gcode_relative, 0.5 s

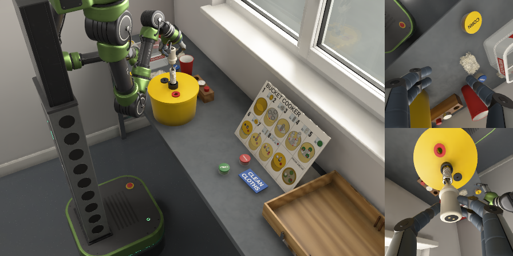R 415 23 1156, 17 36 -92, -86 50 3, 26, tips 0 -21 144, 12 23 146, -12 22 146. L 359 279 917, 34 7 -94, 64 71 28, 65, tips 0 41 145, 12 -40 147, -12 -40 147. Base. Camera -252 -1405 2152, 35 65 -68, 88 -48 -1

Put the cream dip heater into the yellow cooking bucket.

T1 G91 G1 X0.0 Y-0.9 Z-71.6 A0.0 B0.0 C0.0 S11.7
T2 G91 G1 X0.0 Y0.0 Z0.0 A0.0 B0.0 C0.0 S65.0
